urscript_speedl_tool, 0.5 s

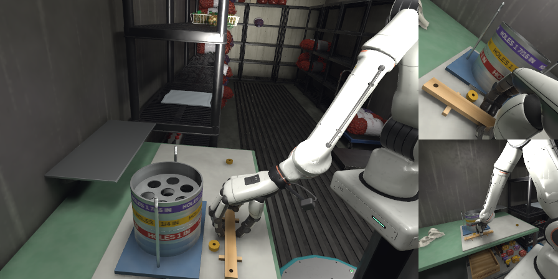R 92 533 541, -17 99 1, -98 -17 5, 29, tips 21 40 177, 33 91 178, 9 90 178, -14 57 94, -30 56 85. Base. Camera 571, 3 43 90, 100 -6 0

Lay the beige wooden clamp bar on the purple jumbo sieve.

speedl(in_tool([0.000, 0.000, -0.002, 0.00, 0.00, 0.00]), a=5)
rq_move(237)
set_thumb([0.006, 0.056, -0.019])
set_index([-0.003, -0.026, -0.008])
set_middle([-0.002, -0.025, -0.010])
set_ring([0.001, 0.001, -0.009])
set_little([0.001, 0.000, -0.009])
set_base([0.000, 0.000, 0.000])
